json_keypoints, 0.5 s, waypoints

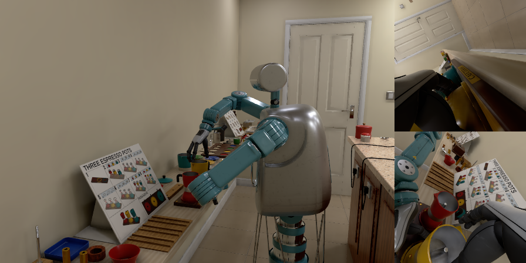R 437 -49 182, 0 -1 -100, 44 90 -1, 96, tips 15 -9 124, 24 103 125, 6 103 126. L 433 -44 44, 89 -30 -34, 31 95 0, 76, tips 14 -3 125, 23 -96 127, 6 -92 125. Base. Camera -18 1403 551, 30 -94 -16, -95 -31 0
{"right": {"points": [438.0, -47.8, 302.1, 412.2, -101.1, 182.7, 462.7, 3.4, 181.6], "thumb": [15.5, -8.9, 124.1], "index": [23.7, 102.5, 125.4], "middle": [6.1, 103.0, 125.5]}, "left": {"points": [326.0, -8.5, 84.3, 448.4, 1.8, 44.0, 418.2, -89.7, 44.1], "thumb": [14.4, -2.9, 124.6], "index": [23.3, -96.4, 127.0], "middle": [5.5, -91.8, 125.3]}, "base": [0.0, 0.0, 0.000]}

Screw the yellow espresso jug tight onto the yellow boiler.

{"right": {"points": [438.9, -47.9, 301.5, 462.3, -101.7, 181.9, 415.6, 4.4, 181.2], "thumb": [14.7, -8.4, 124.5], "index": [23.7, 102.8, 125.5], "middle": [6.1, 102.7, 125.5]}, "left": {"points": [326.7, -9.3, 83.3, 446.8, -5.9, 43.3, 421.2, -83.3, 42.9], "thumb": [16.2, -44.2, 117.6], "index": [21.3, -83.5, 129.0], "middle": [6.2, -69.9, 122.0]}, "base": [-0.4, 0.0, 0.000]}
